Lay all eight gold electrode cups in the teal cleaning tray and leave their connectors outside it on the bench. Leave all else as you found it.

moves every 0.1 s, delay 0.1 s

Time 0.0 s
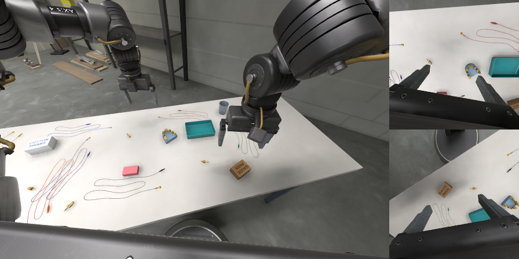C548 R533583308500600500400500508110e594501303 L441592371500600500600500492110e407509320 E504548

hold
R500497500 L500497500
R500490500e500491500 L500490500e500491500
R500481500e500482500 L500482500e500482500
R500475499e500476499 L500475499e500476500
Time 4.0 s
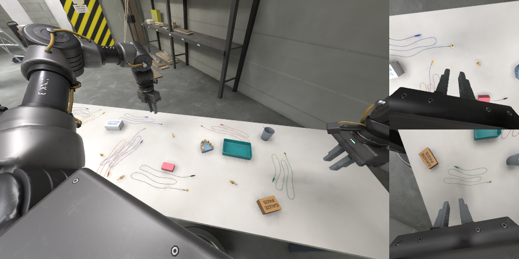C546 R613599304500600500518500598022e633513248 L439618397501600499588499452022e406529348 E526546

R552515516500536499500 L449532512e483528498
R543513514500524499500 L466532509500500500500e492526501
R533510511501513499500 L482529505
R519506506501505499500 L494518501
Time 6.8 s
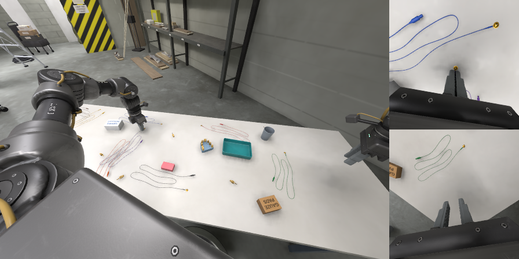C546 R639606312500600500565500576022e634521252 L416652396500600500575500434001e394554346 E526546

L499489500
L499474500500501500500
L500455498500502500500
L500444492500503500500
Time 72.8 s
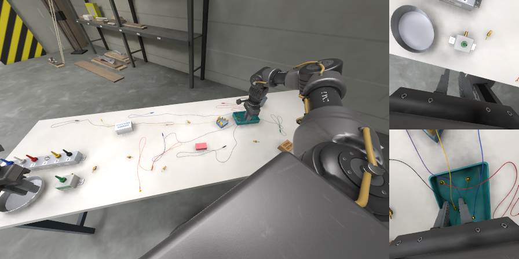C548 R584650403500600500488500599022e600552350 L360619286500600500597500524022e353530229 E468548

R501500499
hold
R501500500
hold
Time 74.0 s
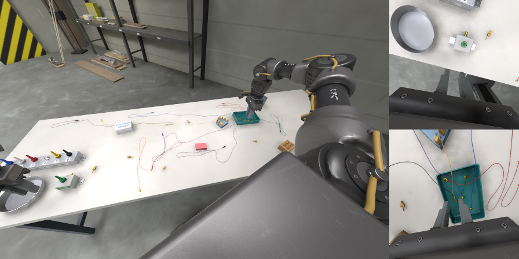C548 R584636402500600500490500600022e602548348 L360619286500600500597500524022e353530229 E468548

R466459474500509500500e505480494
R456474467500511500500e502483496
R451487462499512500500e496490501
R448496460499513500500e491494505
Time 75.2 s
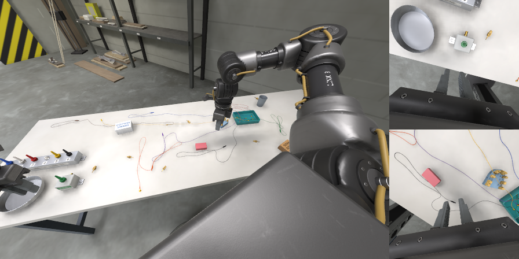C548 R526621359500600501540499592022e585532355 L360619286500600500597500524022e353530229 E468548

R447500459499514501500e440491511
R447500459499513501500e438494508
R447500460499513501500e434494503
R448501460499513500500
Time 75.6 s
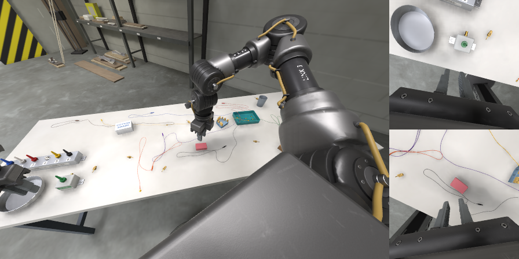C548 R504621343500600501557499582022e561529360 L360619286500600500597500524022e353530229 E468548

R448500460499513500500
R448500460500513501500
R448500460500514501500
R449500461500514500500e436498479
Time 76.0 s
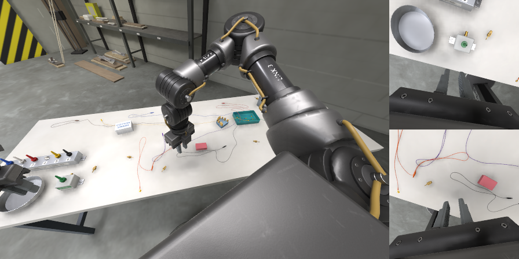C548 R483621327500600500571500570022e533527358 L360619286500600500597500524022e353530229 E468548

R448500461500514500500e438498475
R448500461500513501500e442502472
R448501460500513501500e445504469
R449504461500512501500
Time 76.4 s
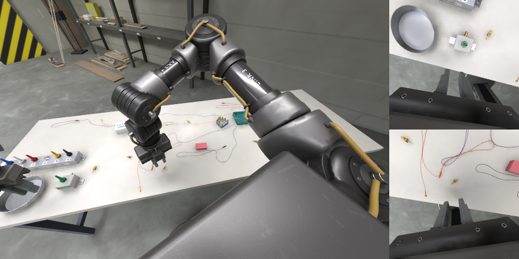C548 R461622311500600500584500555022e507527348 L360619286500600500597500524022e353530229 E468548

R451510463500511500500
R458523468500508500500
R468534475500506501500
R482537486500503501500
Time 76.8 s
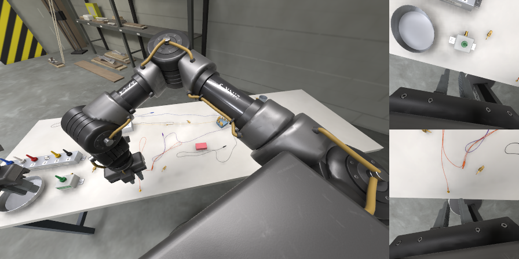C548 R443628297501600500591499542022e486532335 L360619286500600500597500524022e353530229 E468548

R494533496
R500520501500500501500
hold
hold
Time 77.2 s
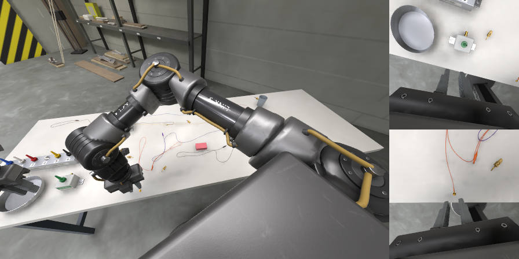C548 R439639295500600500592500540022e480543330 L360619286500600500597500524022e353530229 E468548

hold
hold
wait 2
R501500501
hold
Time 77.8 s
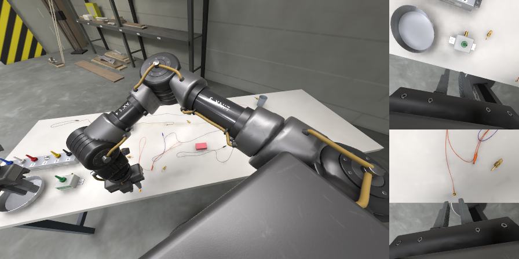C548 R439639295500600500591500540022e480543331 L360619286500600500597500524022e353530229 E468548

R500500501
hold
hold
hold
R499507504500502500500
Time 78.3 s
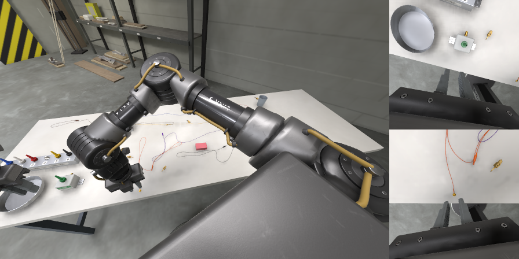C548 R439639295500600500591500540022e480543331 L360619286500600500597500524022e353530229 E468548

R497514508500505500500
R496518511500507500500
R496519511500507500500
R497518507500505500500
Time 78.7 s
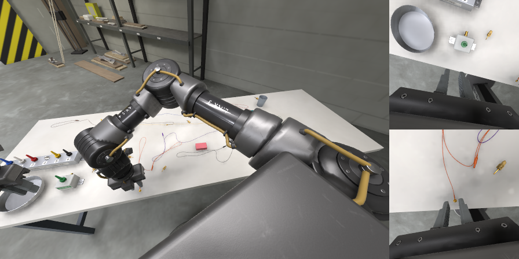C548 R438644299500600500594500534022e481547332 L360619286500600500597500524022e353530229 E468548

R499516503
R499513501e498506500
R500509501
R500505501
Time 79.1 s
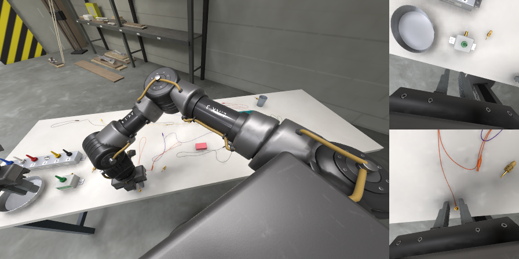C548 R438651300501600500595500531022e480552332 L360619286500600500597500524022e353530229 E468548

hold
R500501500500500500478
hold
hold
hold
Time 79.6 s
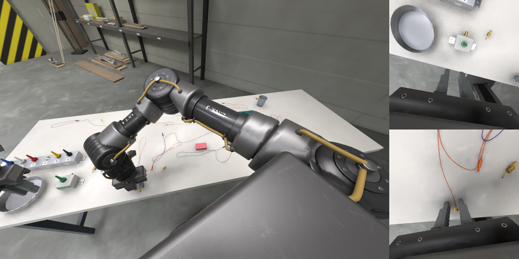C548 R437651300500600500595500531014e480552332 L360619286500600500597500524022e353530229 E468548

R501502500
hold
hold
hold
R501487500
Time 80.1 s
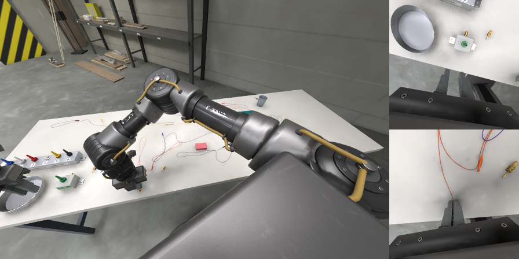C548 R437651300500600500595500531001e480552332 L360619286500600500597500524022e353530229 E468548

R501472501
R502454504500498501500
R508445508500496500500
R517446521500493500500
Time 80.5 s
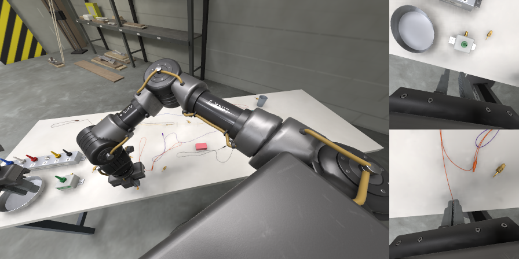C548 R438641301500600500595500532001e482545333 L360619286500600500597500524022e353530229 E468548

R526456533500491499500
R534472545499488499500e544472529
R539486551499486500500e549481530
R542495553500485500500
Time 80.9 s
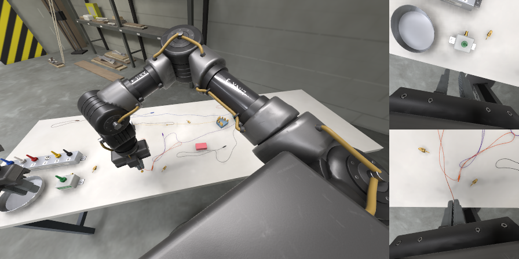C548 R447623313500600500590500543001e495530342 L360619286500600500597500524022e353530229 E468548

R542499553500485500500
R541500553500484499500
R541501553500484499500
R541500553500485500500
